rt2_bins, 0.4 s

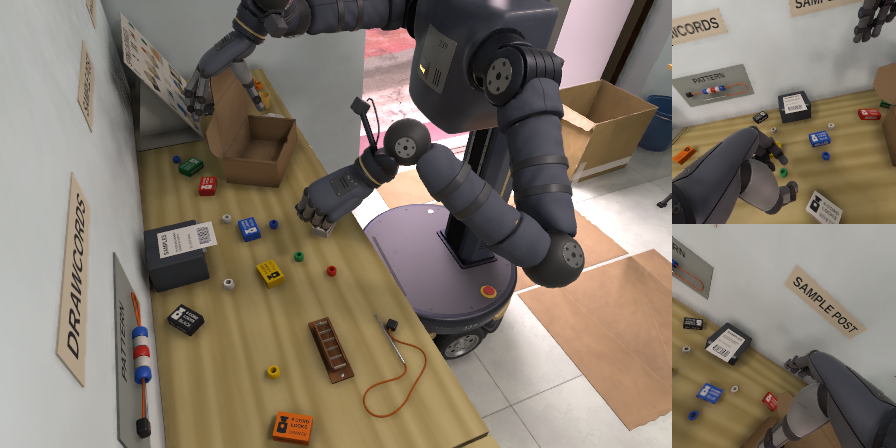R 588 86 230, 0 0 -100, 100 0 0, 96, tips 15 -12 123, 21 106 124, 4 106 125, -13 107 122, -28 104 102. L 474 261 95, 16 -41 -90, -96 -27 -5, 14, tips 15 -26 123, 16 -67 124, 6 -44 74, -10 -40 65, -21 -39 59. Base. Camera 625 848 628, -23 -70 -68, -95 30 1

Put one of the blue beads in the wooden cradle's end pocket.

0 128 128 128 128 128 128 0 128 128 128 128 128 128 128 128 128 128 128 128 128 128 128 157 93 106 92 122 150 199 128 128 128 128 128 128 128 128 128 128 128 128 128 128 128 128 128 128
